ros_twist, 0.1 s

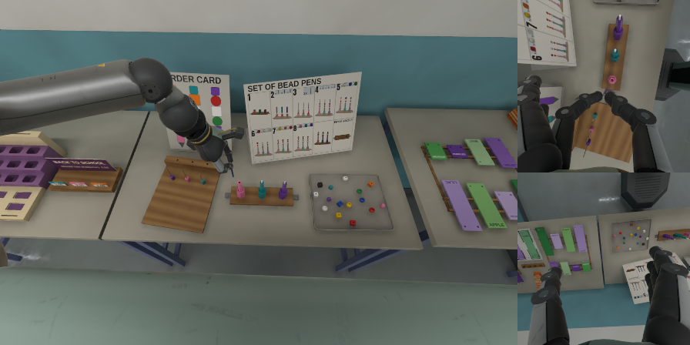R 392 -502 536, 0 0 -100, 0 100 0, 126, tips 0 -75 145, 23 74 147, 0 74 147, -23 74 147. L 489 101 213, 12 -32 -94, -99 -5 -12, 2, tips 0 10 145, 23 -91 138, 0 -9 146, -23 -91 138. Base. Head 2 59. Camera 122 1 763, 52 2 -86, 4 -100 0

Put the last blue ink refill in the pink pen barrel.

right_twist: {linear: {x: 0.000, y: 0.000, z: 0.000}, angular: {x: 0.00, y: 0.00, z: 0.00}}
right_gripper: {position: 0.126}
right_thumb: {thumb_x: 0.000, thumb_y: 0.000, thumb_z: 0.000}
right_index: {index_x: 0.000, index_y: 0.000, index_z: 0.000}
right_middle: {middle_x: 0.000, middle_y: 0.000, middle_z: 0.000}
right_ring: {ring_x: 0.000, ring_y: 0.000, ring_z: 0.000}
left_twist: {linear: {x: -0.030, y: -0.038, z: -0.020}, angular: {x: 0.03, y: -0.02, z: -0.06}}
left_gripper: {position: 0.000}
left_thumb: {thumb_x: 0.000, thumb_y: 0.000, thumb_z: 0.000}
left_index: {index_x: 0.000, index_y: 0.000, index_z: 0.000}
left_middle: {middle_x: 0.000, middle_y: 0.000, middle_z: 0.000}
left_ring: {ring_x: 0.000, ring_y: 0.000, ring_z: 0.000}
cmd_vel: {linear: {x: 0.000, y: 0.000}, angular: {z: 0.00}}
head: {pan: 0.00, tilt: 0.00}
